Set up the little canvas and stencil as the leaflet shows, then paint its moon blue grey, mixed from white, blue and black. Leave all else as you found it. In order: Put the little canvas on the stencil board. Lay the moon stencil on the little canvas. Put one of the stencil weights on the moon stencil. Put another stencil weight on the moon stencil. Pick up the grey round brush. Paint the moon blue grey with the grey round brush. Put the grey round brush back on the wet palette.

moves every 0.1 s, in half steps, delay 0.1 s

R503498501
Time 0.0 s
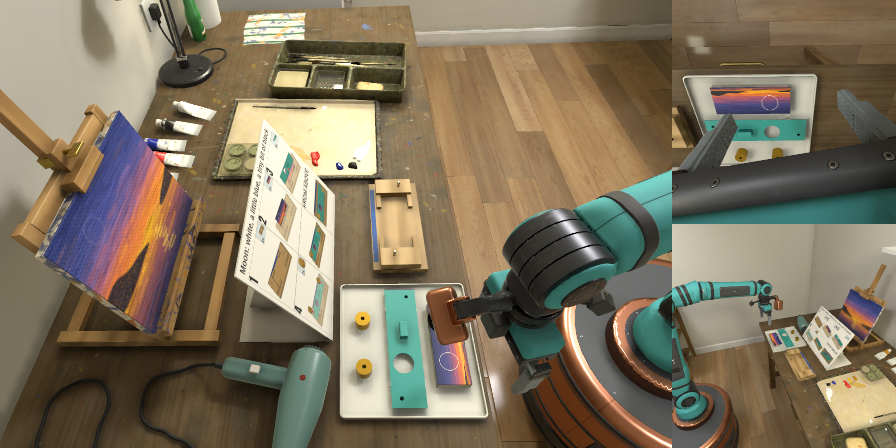C551 R553657311500600500520500402110

B504497500
B514491500
B527482500
B538475500
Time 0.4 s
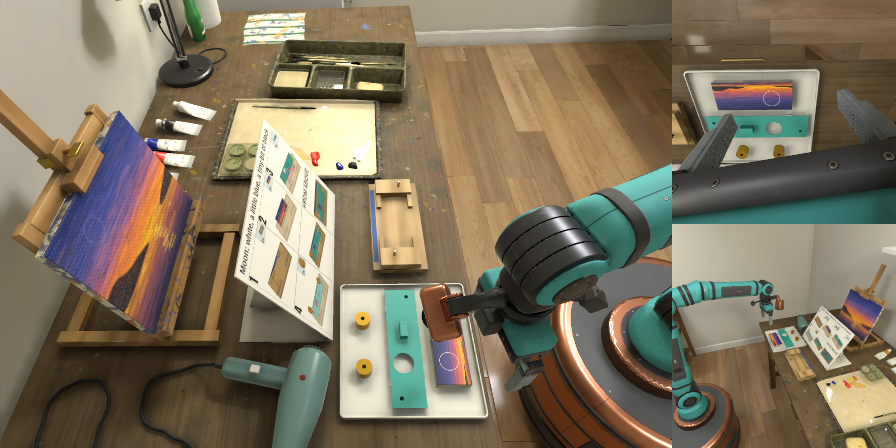C551 R550656313500600500520500402110

B544470500
B546470500
B542472500
B535477500
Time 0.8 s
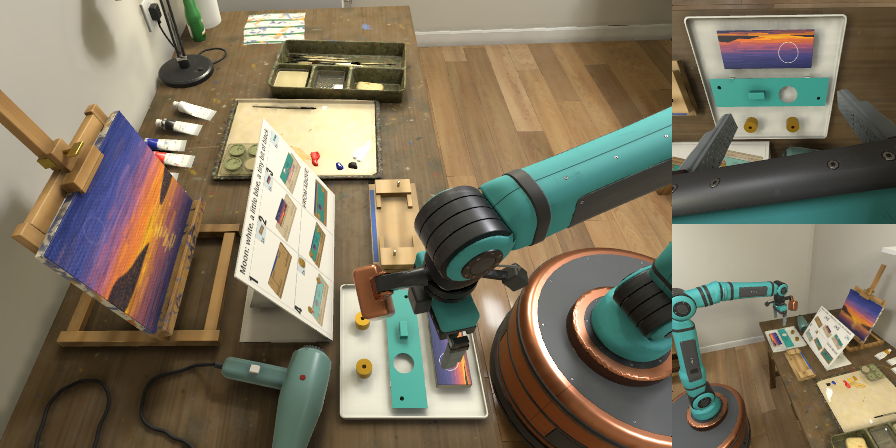C551 R528657322500600500520500402110

B523484500
R504496499 B510493500
hold
hold
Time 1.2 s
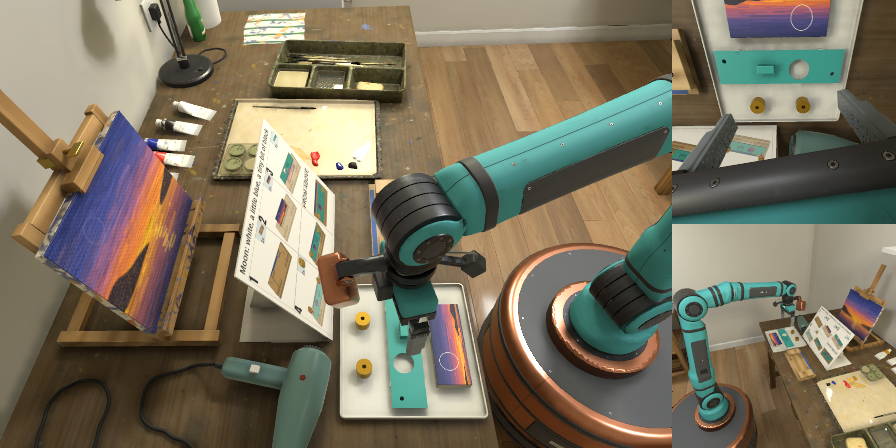C551 R519656326500600500520500402110

hold
hold
hold
hold
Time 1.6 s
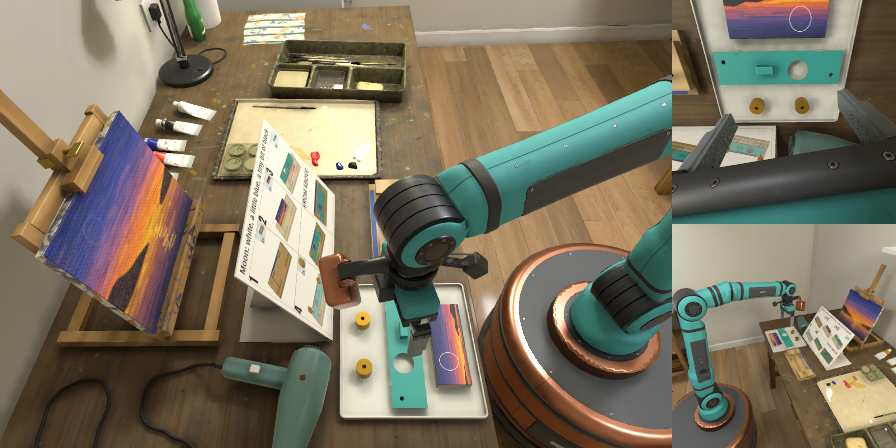C551 R519657325500600500520500402110

R506502500500510500460
R512506498500520500460
R520512497500532500460
R524514496500538500478
R526516495500544500500
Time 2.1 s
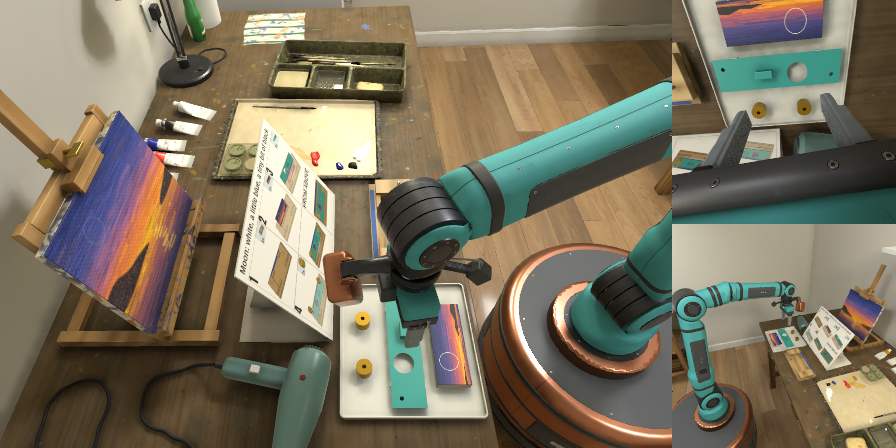C551 R521658325500600500510500400068

R525518493500546500500
R526520495500546500500
R526518495500546500500
R528516494500546500500
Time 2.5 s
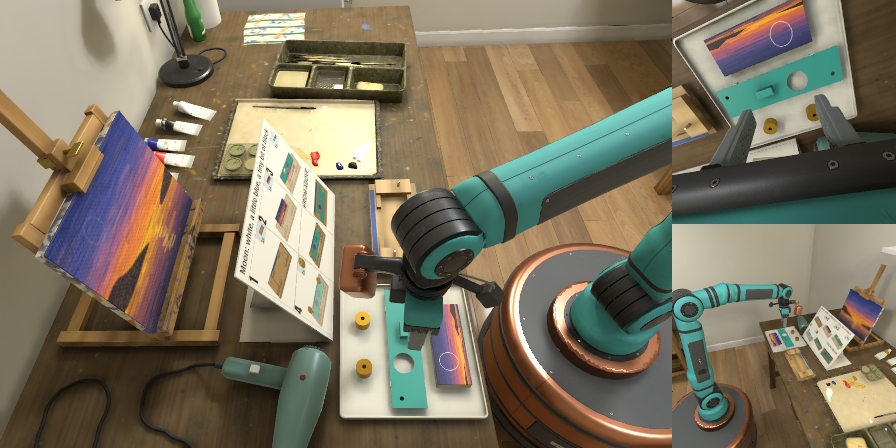C551 R525661324500600500485500401065

R528516494500546500500
R528518494500546500500
R526518495500546500500
R526518495500546500500
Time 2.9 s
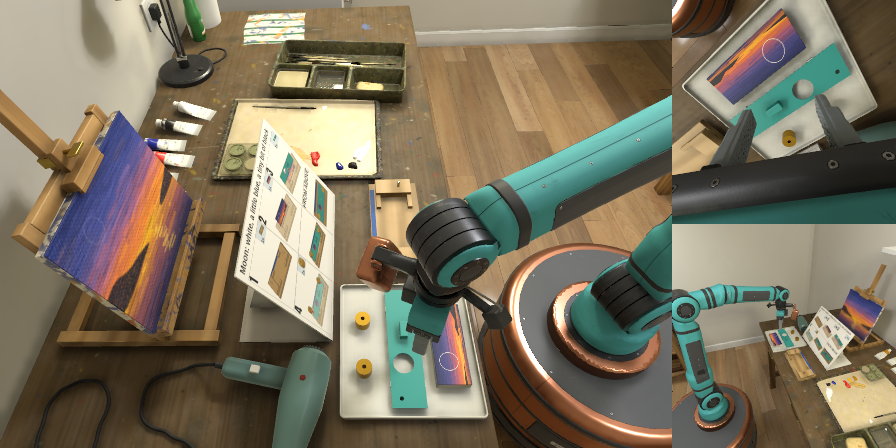C551 R530665323500600500454500411065

R528518494500546500500
R528518494500546500500
R526516495500546500500
R526518495500546500500
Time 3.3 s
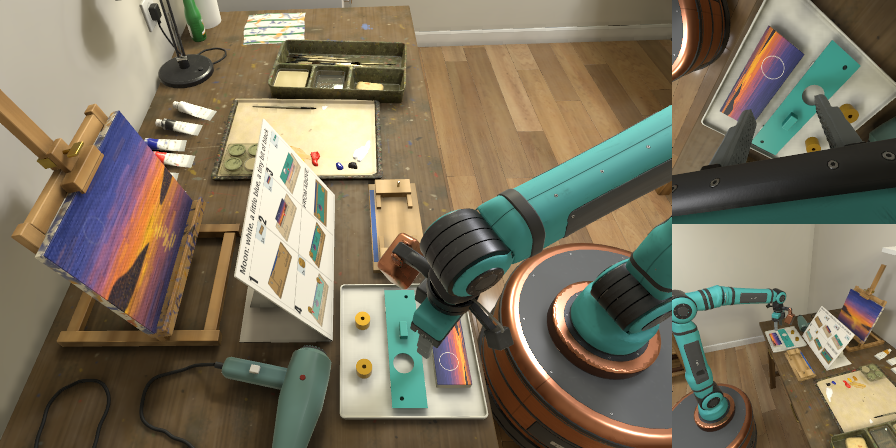C551 R534669322500600500430500428065

R526518495500546500500
R528518494500546500500
R528516494500546500500
R528516494500546500500
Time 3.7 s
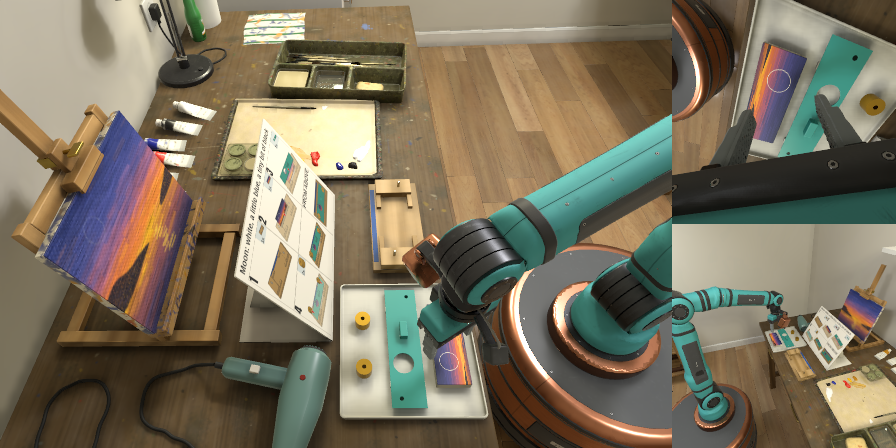C551 R539672321500600500413500451065

R526518495500546500500
R526518495500546500500
R526518495500544500500
R521514495500538500500
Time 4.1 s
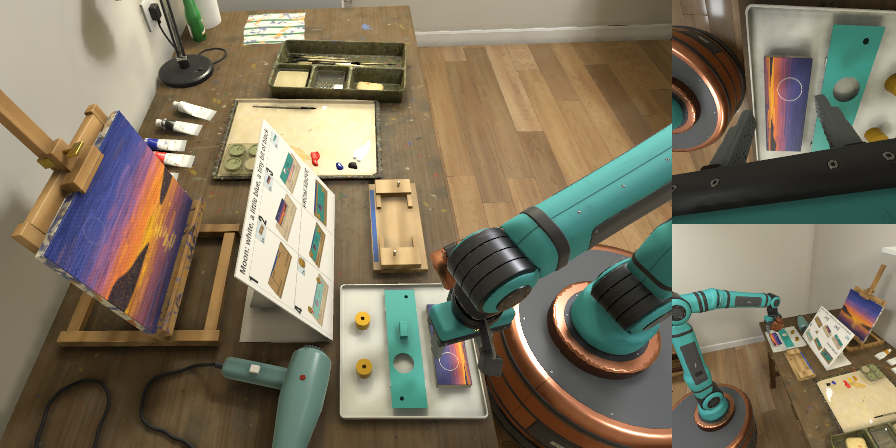C551 R543676320500600500402500479065

R518510496500528500500
R510504499500516500500
hold
R503498501
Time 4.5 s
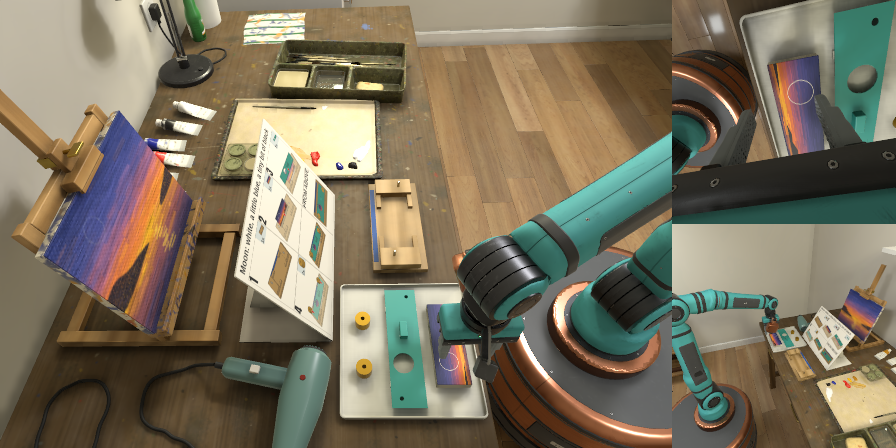C551 R547678319500600500400500498065

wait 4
R503496501
hold
hold
hold
R492504513500502500500
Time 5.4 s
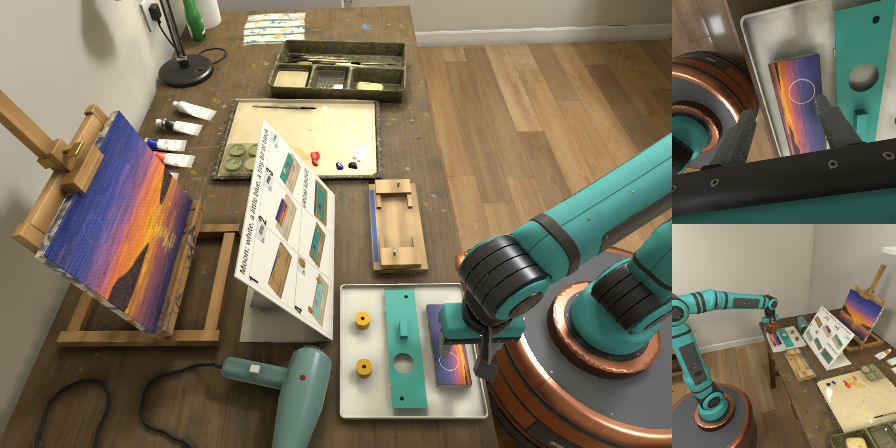C551 R547678319500600500400500499065

R483512525500504500500
R477522531
R480528526498504501500
R487534517
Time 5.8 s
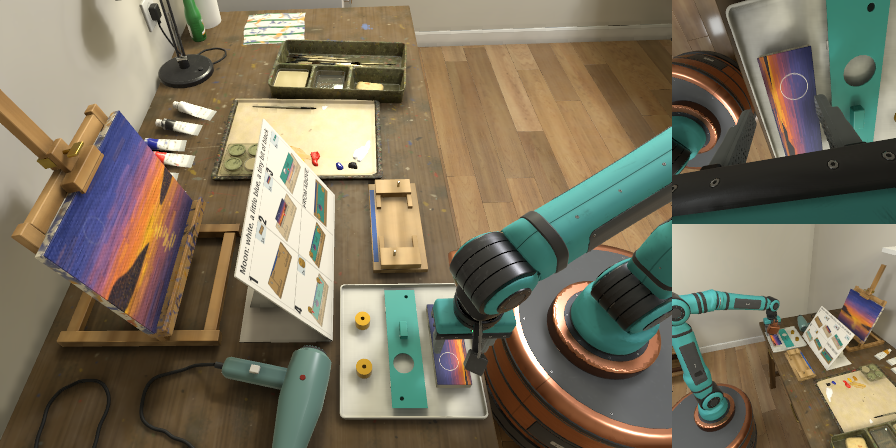C551 R545680322500600500400500500065

R494536508
R499534503
R501530502
R503518501
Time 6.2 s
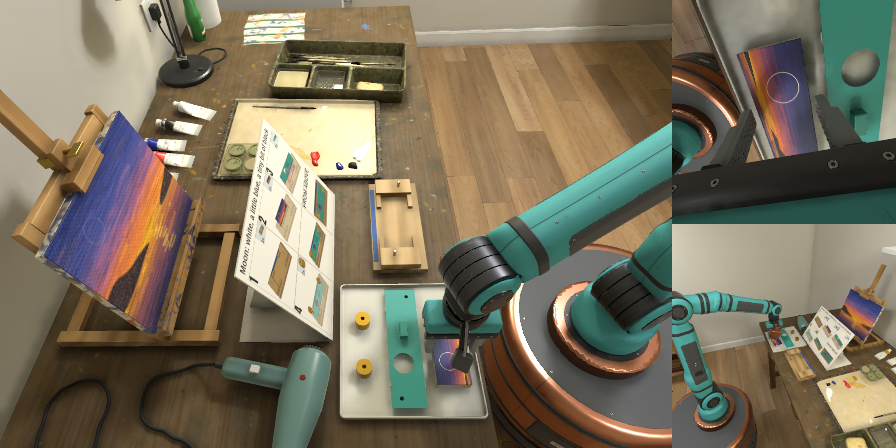C551 R542687325500600499400500501065

hold
R503500501
hold
hold
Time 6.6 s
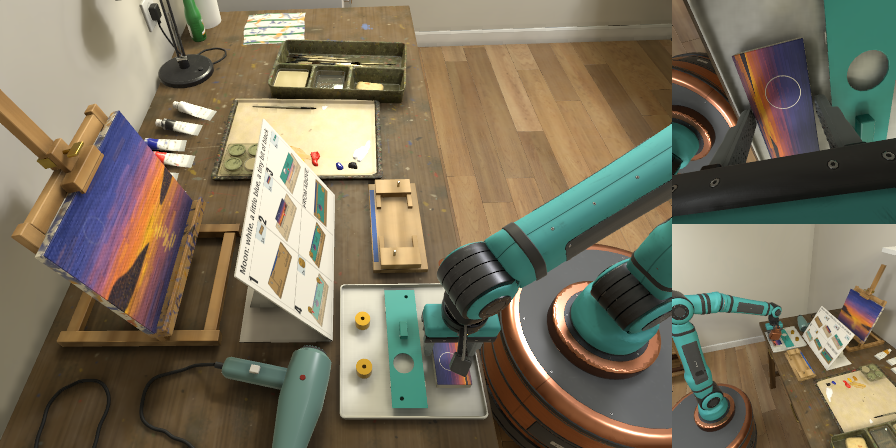C551 R542690325500600499400500501065

R502498499500500500483
hold
hold
hold
R501484502
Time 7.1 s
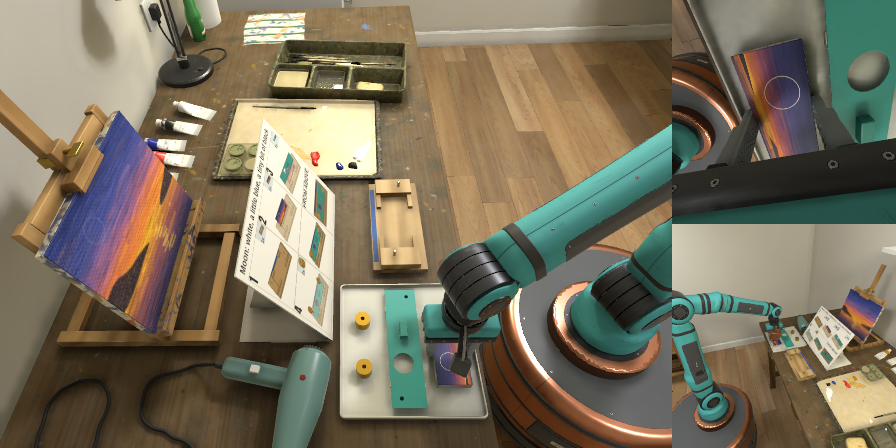C551 R542690324500600499400500501057

R501462502
R498436513
R494416532
R488424563
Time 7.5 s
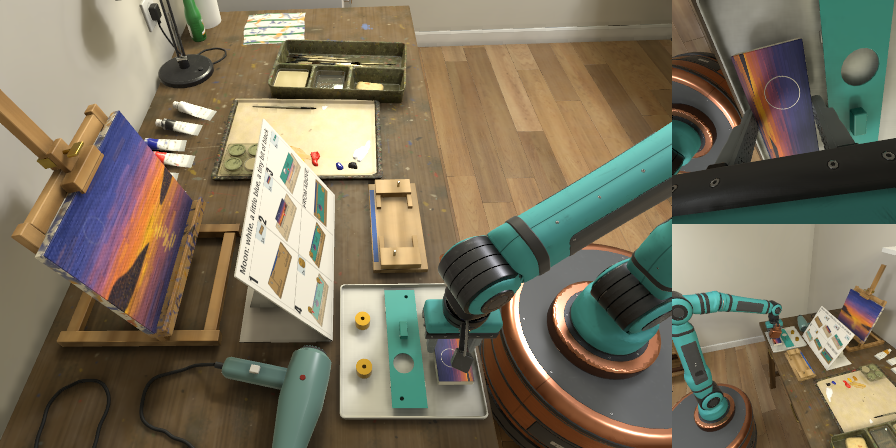C551 R542684325500600499400500501057

R481452596
R477482621
R474496632
R473500635
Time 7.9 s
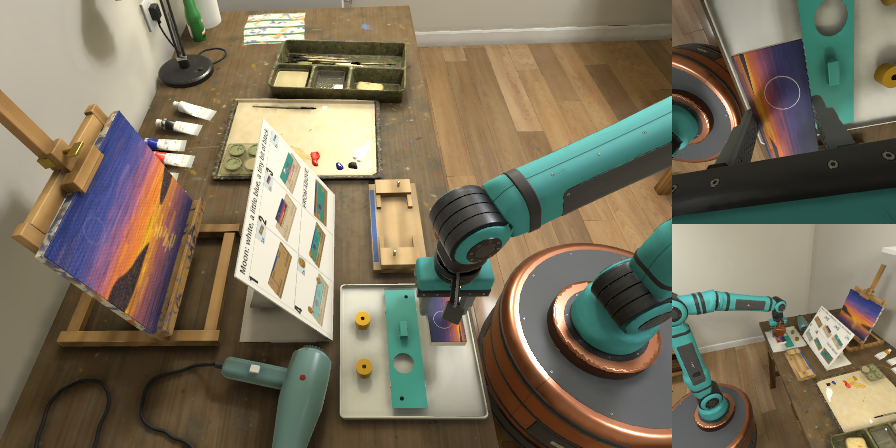C551 R539675340500600499400500501057

R473502635
R473502635
R473502635
R473500635
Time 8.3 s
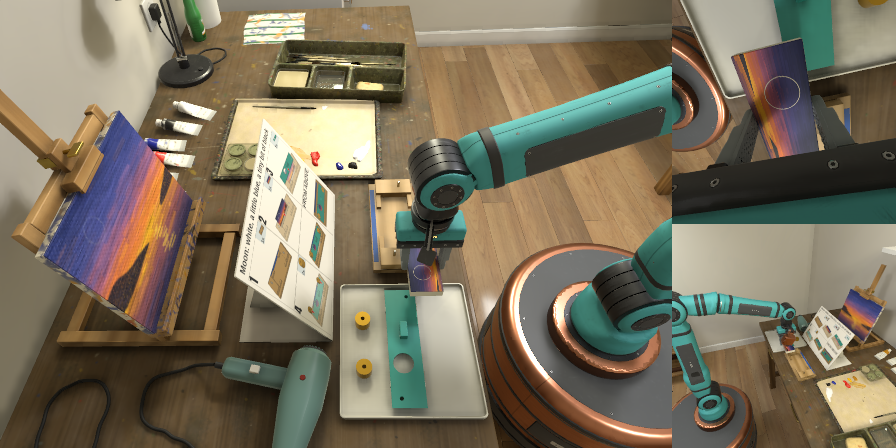C551 R534675360500600498400500501057

R473502635
R476506619
R482514593503498501500
R489516559
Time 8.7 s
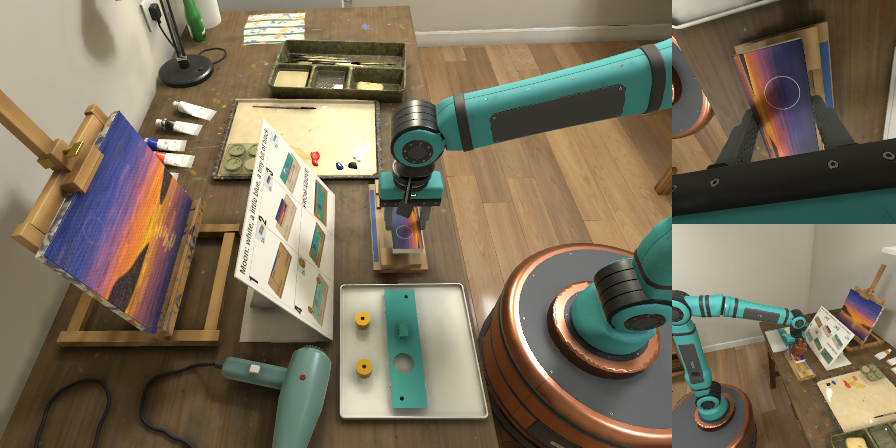C551 R527675387500600498400500501057

R495510529
hold
hold
hold
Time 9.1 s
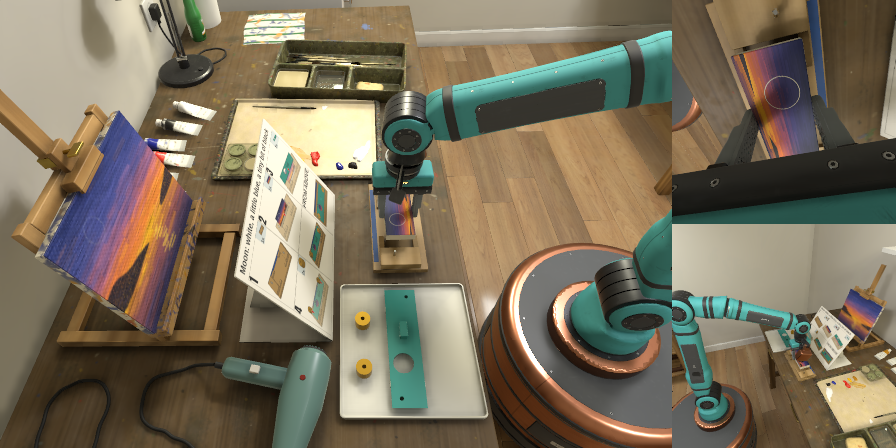C551 R526678394500600499400500500057

hold
hold
R501498497
hold
R501498497
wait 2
R503508497496502499500
R502518495494502500500
R502522495
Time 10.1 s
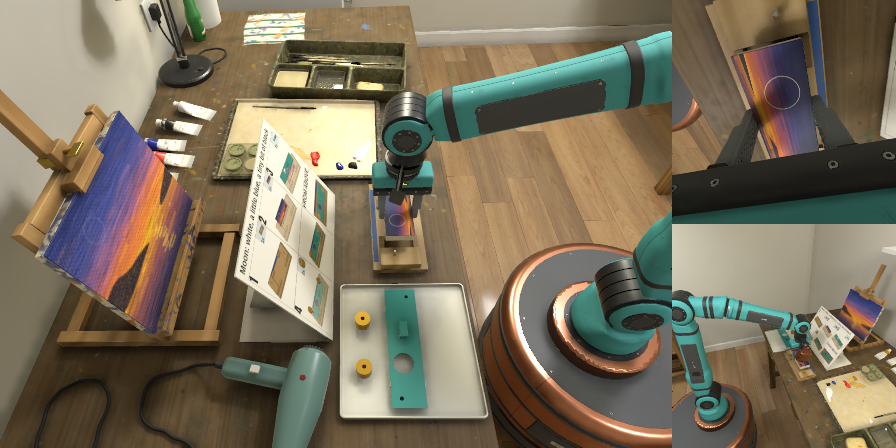C551 R526678394500600499400500501057

R503518497496500501500
R502514499
R502510499
R501506502
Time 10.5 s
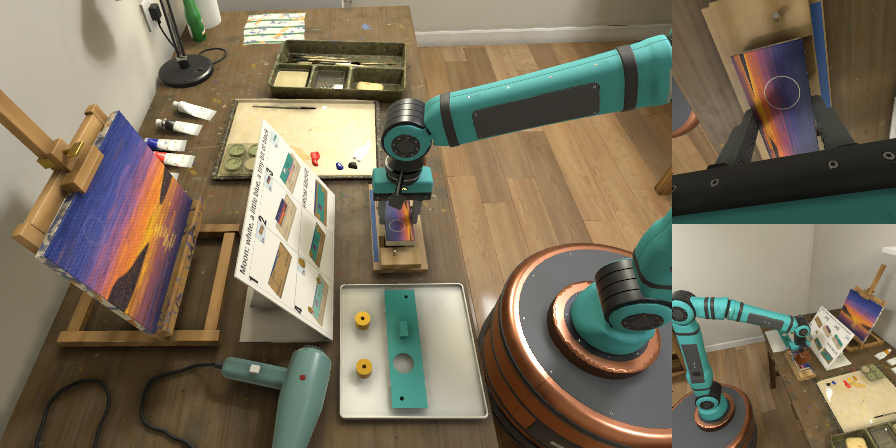C551 R526682393500600496400500501057

R501502504499500498500
R501502504504500492500
R501504502506500487500
R500504500505500485500
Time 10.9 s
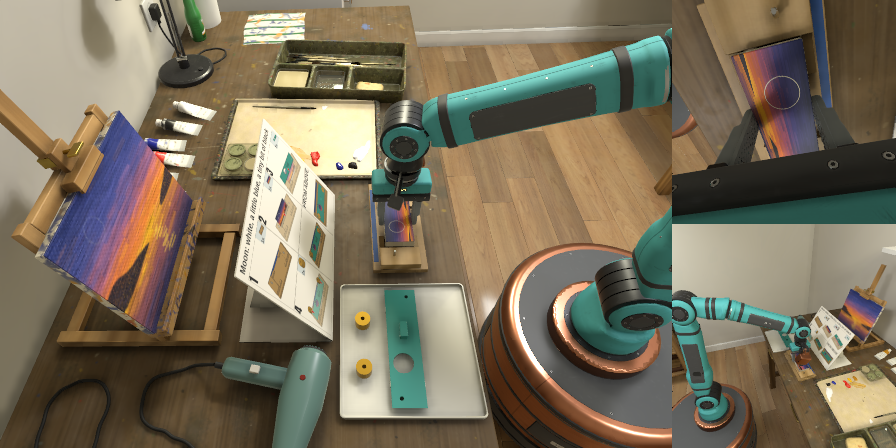C551 R526683394501600496400501501057

R500504500504500486500
R499502498
R499502498501500497500
R499500498501500508500
